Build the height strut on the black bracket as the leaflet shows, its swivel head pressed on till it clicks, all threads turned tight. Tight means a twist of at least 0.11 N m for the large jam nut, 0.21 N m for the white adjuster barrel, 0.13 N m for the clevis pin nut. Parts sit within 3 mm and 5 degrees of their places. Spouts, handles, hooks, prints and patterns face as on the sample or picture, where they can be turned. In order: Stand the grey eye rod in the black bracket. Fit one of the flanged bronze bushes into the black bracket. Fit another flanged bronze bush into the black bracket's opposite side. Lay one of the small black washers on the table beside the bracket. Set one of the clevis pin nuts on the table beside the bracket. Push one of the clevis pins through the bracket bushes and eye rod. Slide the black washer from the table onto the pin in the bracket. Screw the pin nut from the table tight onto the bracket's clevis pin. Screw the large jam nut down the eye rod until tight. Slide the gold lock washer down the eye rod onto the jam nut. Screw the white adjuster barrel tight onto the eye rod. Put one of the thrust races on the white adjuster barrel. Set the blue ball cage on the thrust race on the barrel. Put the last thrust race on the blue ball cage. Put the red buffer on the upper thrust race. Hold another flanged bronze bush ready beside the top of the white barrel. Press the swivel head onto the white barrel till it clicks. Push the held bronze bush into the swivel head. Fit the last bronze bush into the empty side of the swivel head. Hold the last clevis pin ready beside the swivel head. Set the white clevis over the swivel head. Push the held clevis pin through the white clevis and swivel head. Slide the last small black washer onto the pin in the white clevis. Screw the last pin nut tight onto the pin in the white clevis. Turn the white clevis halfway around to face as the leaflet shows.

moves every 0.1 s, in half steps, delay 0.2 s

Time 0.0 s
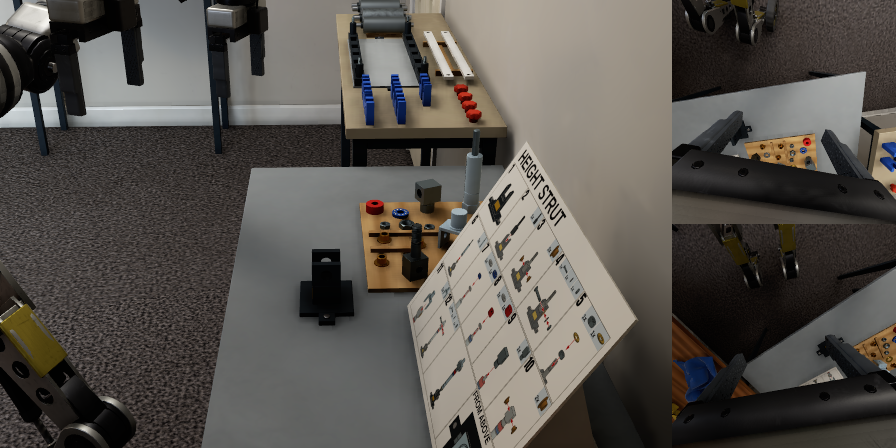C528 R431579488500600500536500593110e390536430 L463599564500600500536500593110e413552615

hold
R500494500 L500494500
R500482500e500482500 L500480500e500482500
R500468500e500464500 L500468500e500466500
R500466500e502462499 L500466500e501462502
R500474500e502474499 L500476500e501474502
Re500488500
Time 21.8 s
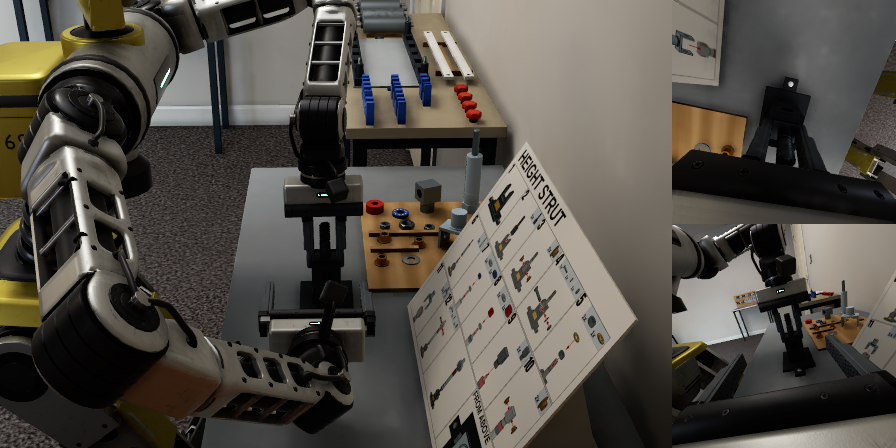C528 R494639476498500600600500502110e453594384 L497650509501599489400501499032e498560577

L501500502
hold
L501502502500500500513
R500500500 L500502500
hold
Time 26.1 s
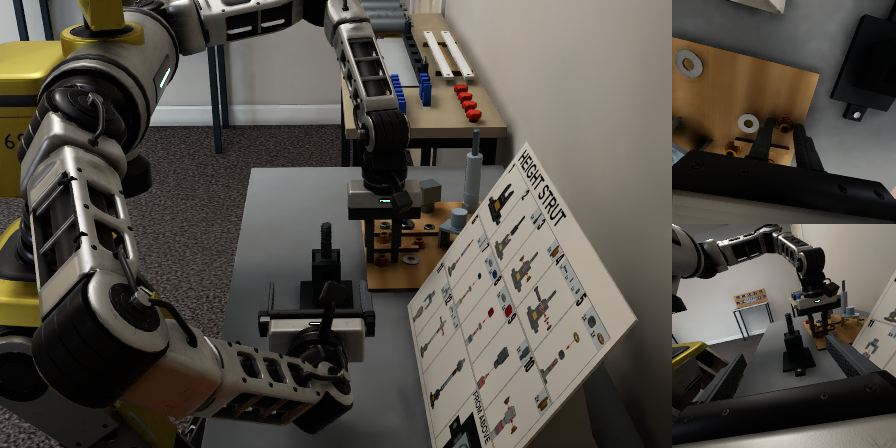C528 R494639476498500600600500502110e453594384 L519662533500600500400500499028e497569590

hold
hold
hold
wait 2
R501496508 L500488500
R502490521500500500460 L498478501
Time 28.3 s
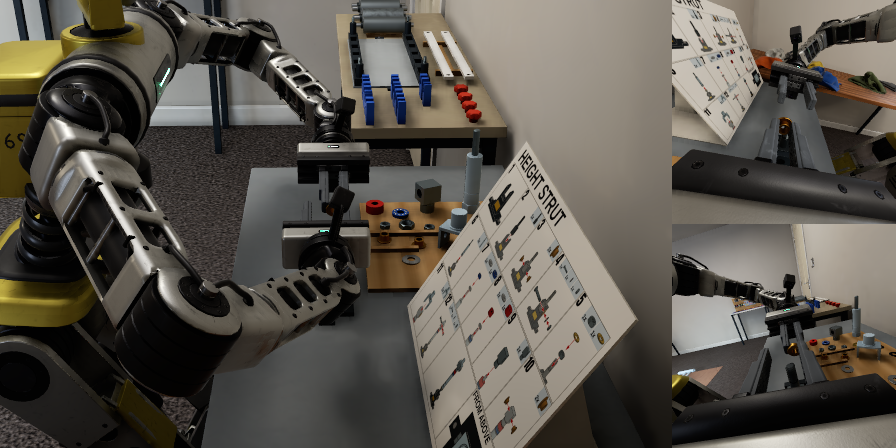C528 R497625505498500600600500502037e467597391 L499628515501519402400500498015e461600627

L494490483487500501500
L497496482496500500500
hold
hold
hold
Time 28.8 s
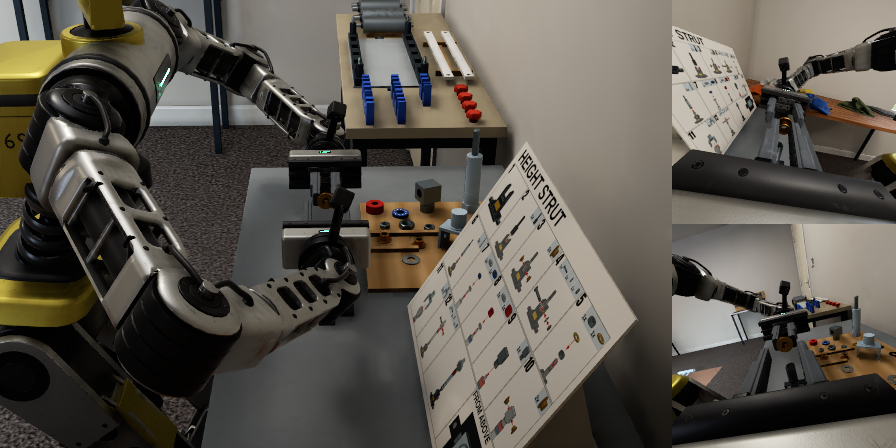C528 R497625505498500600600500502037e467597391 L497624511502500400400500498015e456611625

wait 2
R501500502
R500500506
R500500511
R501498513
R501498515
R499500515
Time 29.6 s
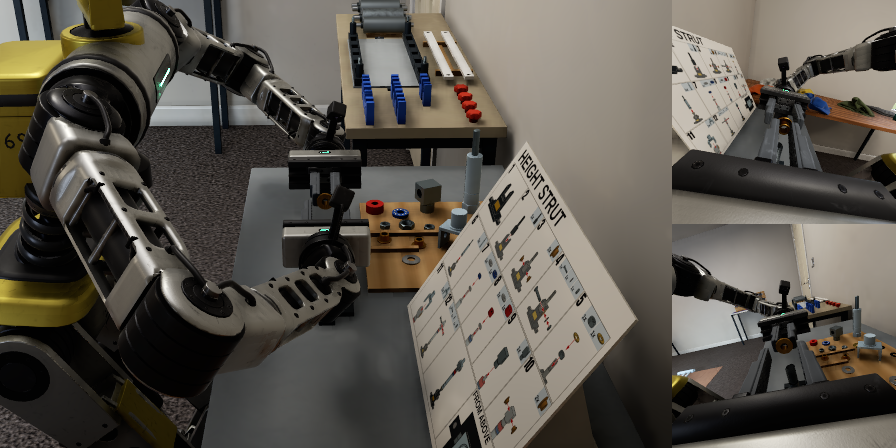C528 R497625507498500600600500502037e468598392 L497624511502500400400500498015e456611624

R500500511
R500500506
hold
hold
R500500500500500500463
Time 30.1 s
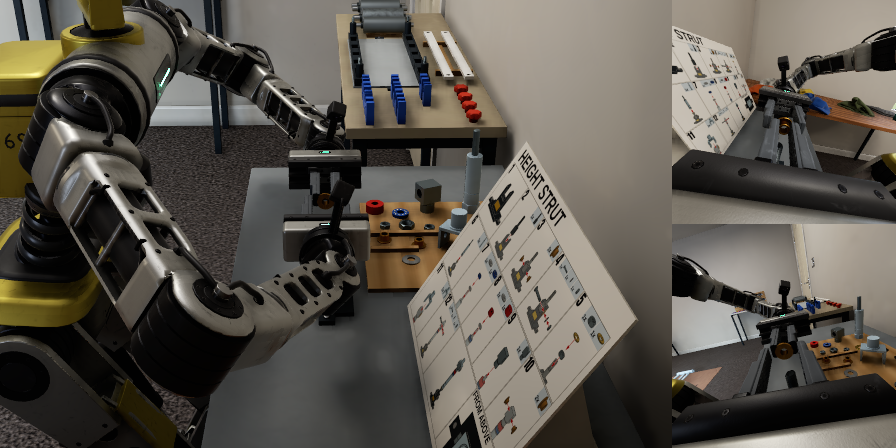C528 R497624510498500600600500502037e470599393 L497624511502500400400500498015e456611625

hold
hold
hold
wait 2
L499500498500500500513
hold
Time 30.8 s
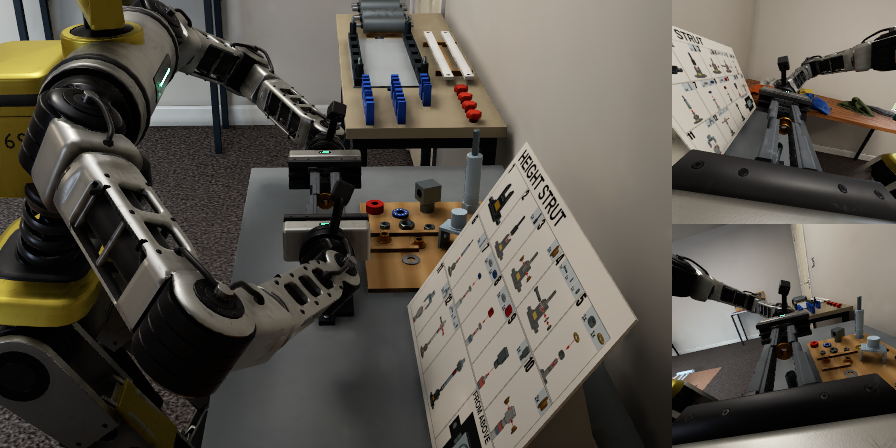C528 R497624510498500600600500502024e470599393 L497624511502500400400500498015e456611625

hold
hold
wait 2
R500500489 L502502506
R500500478 L505504513503500501500
R499500464e482478481 L518508519513500499500
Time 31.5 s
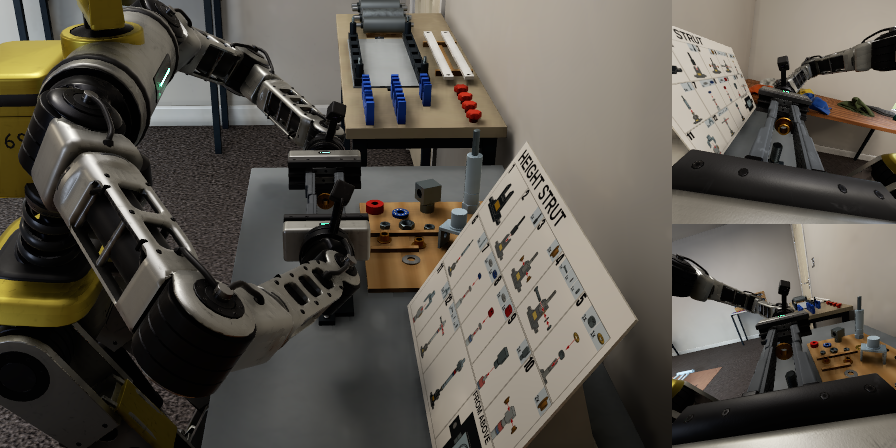C528 R497624510498500600600500502024e470599393 L497624510502500400400500498028e456611624

R500502455 L535514525523500500500
R502512461 L557524538537500501500
R500530472 L576532552549500500500
R500556483 L590536562560500500500e552418495
R501578487 L597538568565500501500e561418481
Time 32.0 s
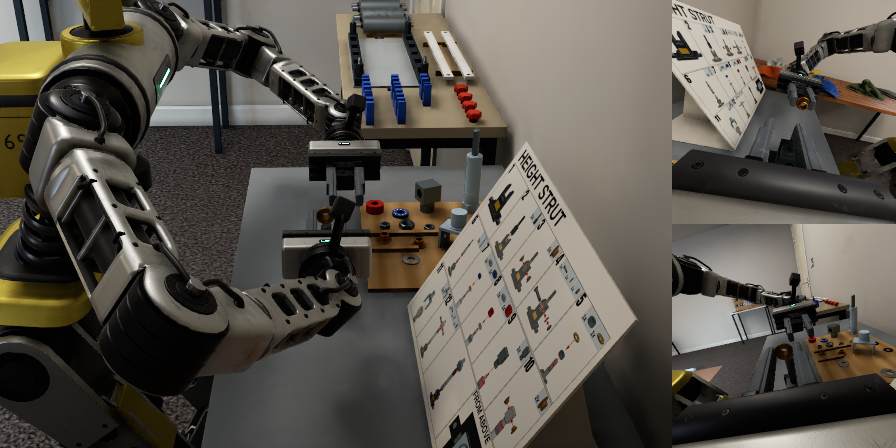C528 R497626500498500600600500502024e465595389 L507629519502522402400500498028e460603626

R501586491 L603538574566500500500e564434467
R500582496 L604538576568500499500e564442456
R500564500 L602536576569498501500
R499544503 L600534577568500499500
R499522509 L600534577566500500500
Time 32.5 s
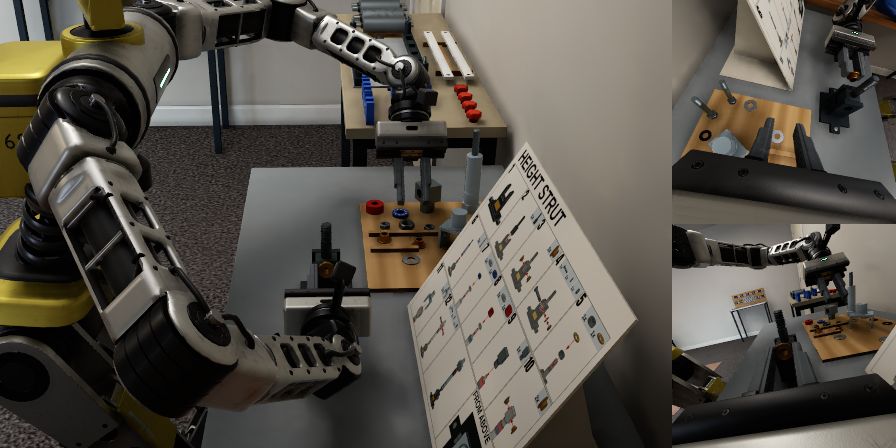C528 R497647497498500600600500502024e466604393 L534639539501575434400500499028e476584620

R500506511 L598532576565500501500
R501500508 L585526566558500499500
L570522553547500499500
R500500500 L547518533534502500500
L526518518520502501500
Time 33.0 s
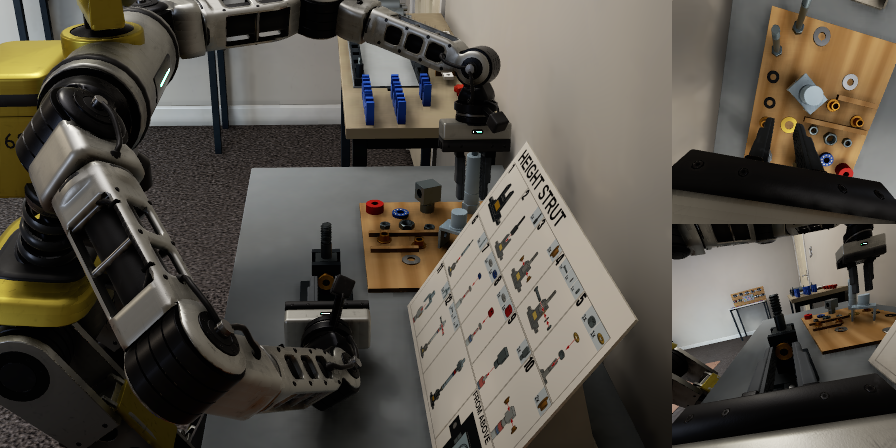C528 R497651499498500600600500502024e467608395 L558647558500598482400500498028e494576597

L511520506508502499500
L503522501
L499514496
L499506496
hold
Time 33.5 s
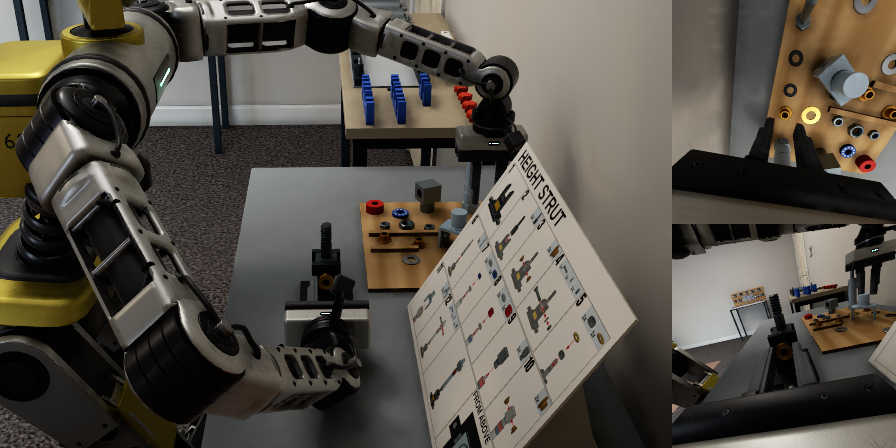C528 R497651499498500600600500502024e467608395 L565652564500600500400500498028e498579586

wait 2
R500500504
R500500511
R500500511
R500500506
R501500504
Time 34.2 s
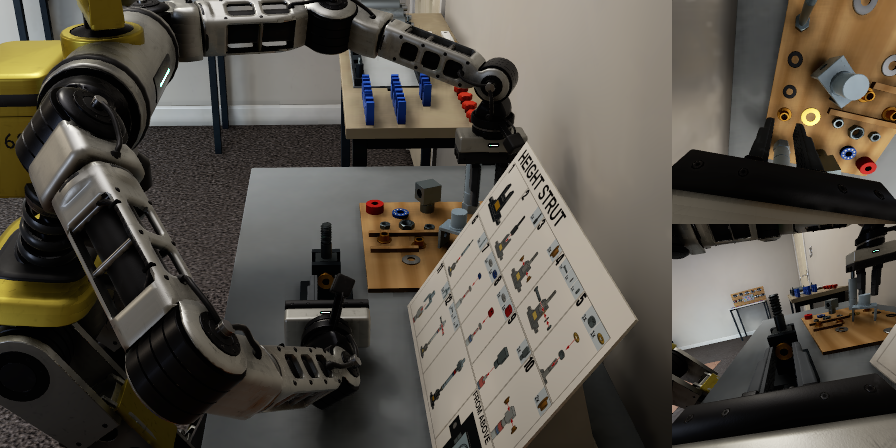C528 R497651500498500600600500502024e467609396 L565652563501600500400501499028e498580586

R504500505
R501502504
R500504504
R498502505
R495500504
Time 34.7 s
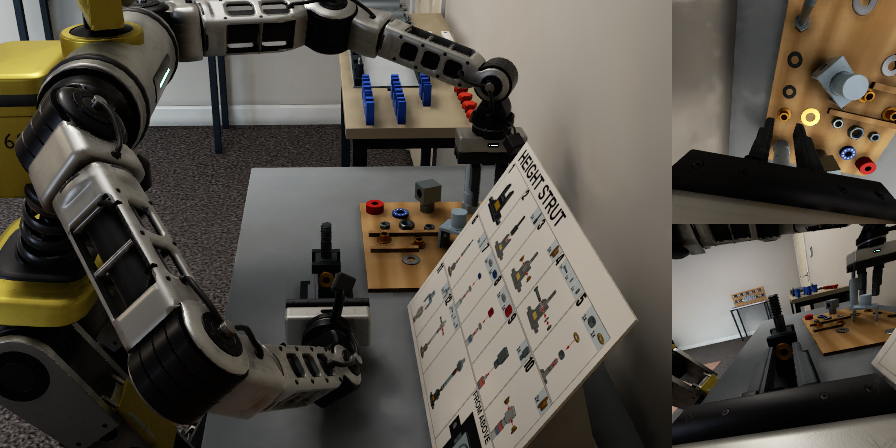C528 R497651501498500600600500502024e468609396 L565652563501600500400501499028e498580586

R498498505
R500496504
R500498506
R502500506
R500502506
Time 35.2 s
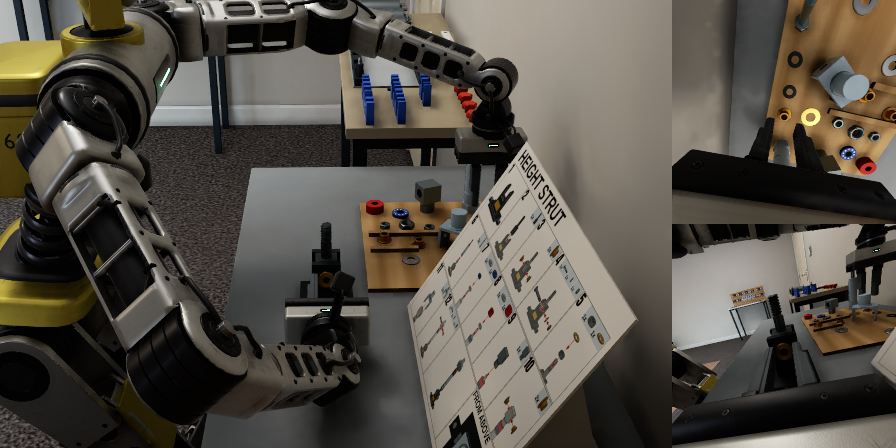C528 R497651501498500600600500502024e467609396 L565652563500600500400500499028e498580586

R497502508
hold
R499500509
hold
hold
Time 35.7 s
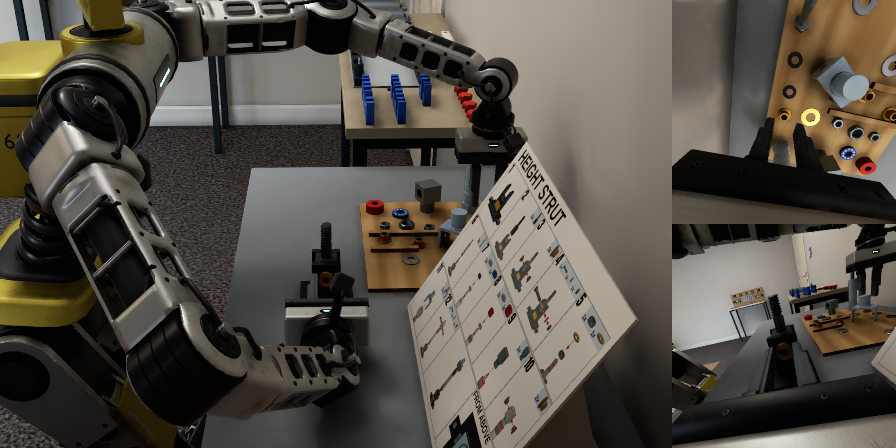C528 R497651501498500600600500502024e467609396 L565652563501600500400501499028e498580586

hold
R499500503
R500500500
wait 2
R496500501
R494500502
R497504503
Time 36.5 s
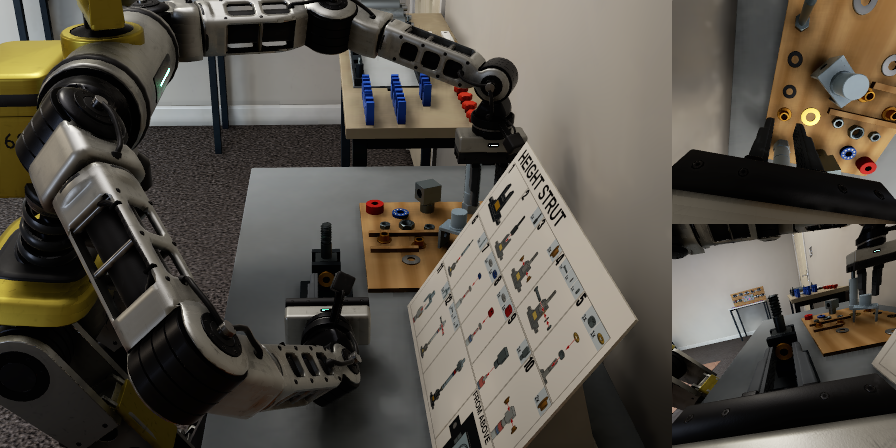C528 R497651501498500600600500502024e468609396 L565652563500600500400500499028e498580586

R501506502
R503504503
R505500502
R503498503
R501496502
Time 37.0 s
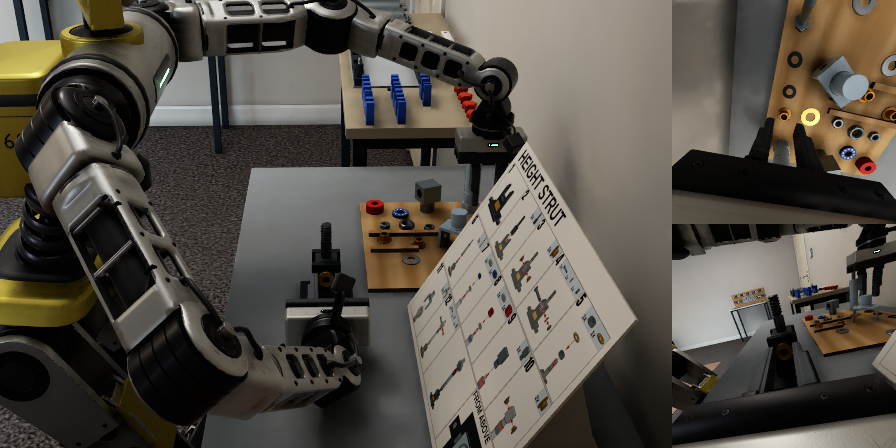C528 R497651501498499600600500502024e468610396 L565652563501600500400501499028e498580586

R497498503
R497502503
R500502504
R502502506
hold
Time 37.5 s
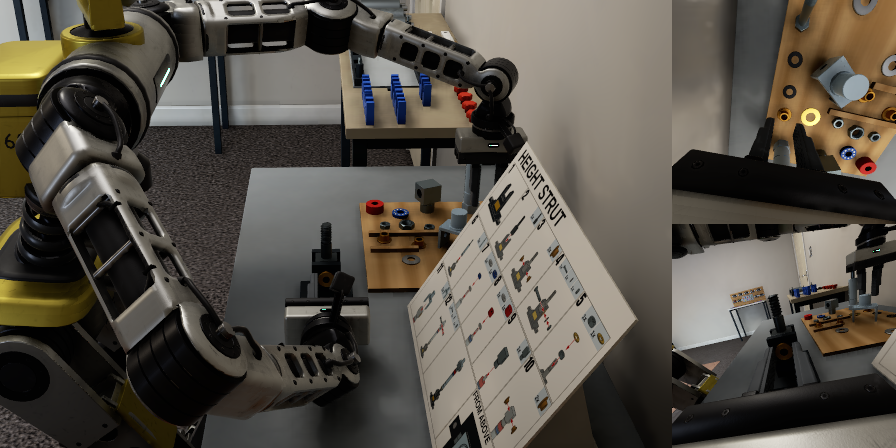C528 R497651501498500600600500502024e467609396 L565652563500600500400500499028e498580586

R500500506
hold
hold
R501500513
R500500517e512502508
R500500522
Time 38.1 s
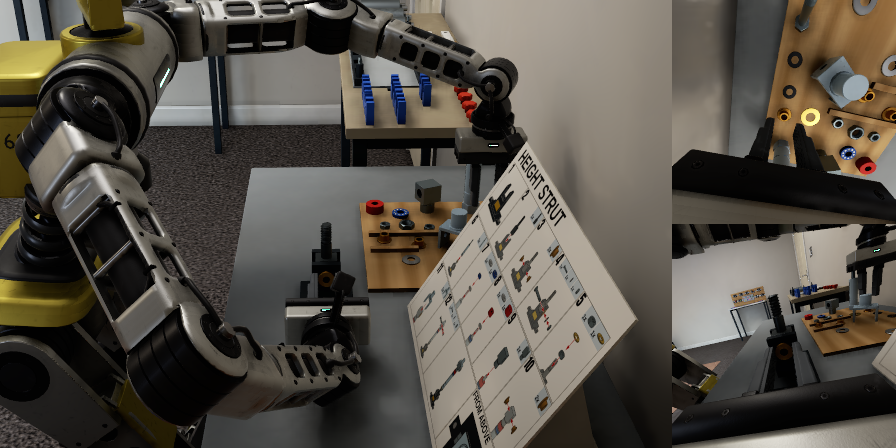C528 R497651501498500600600500502024e467609396 L565652563501600500400501499028e498580586

R499500524
hold
hold
hold
R499500509
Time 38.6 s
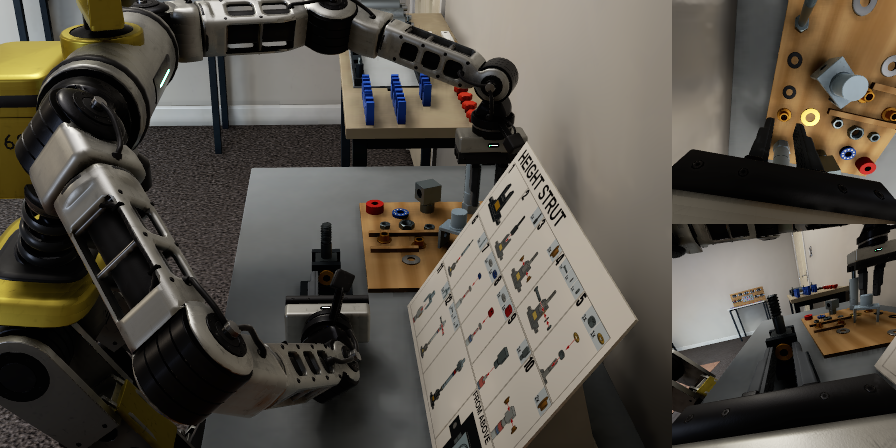C528 R497651502498500600600500502024e469609397 L565652563500600500400500499028e498580586

R499500503500500500510
R498500501500500500507
hold
R500500500
hold
